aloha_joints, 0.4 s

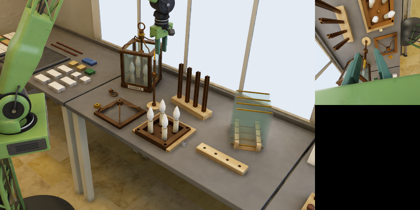R joints -10 25 109 0 46 70, 743 123 356, 0 0 -100, -86 -51 0, 34. Torso joints 678. Base. Camera 258 -1290 1029, 27 80 -54, 95 -31 2
[-0.179, 0.433, 1.908, -0.005, 0.800, 1.222, 0.33, 0.678, 0.000, 0.000, 0.000]

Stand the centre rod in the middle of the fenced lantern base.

[-0.270, 0.437, 1.893, -0.001, 0.811, 0.821, 0.33, 0.677, 0.000, 0.000, 0.000]
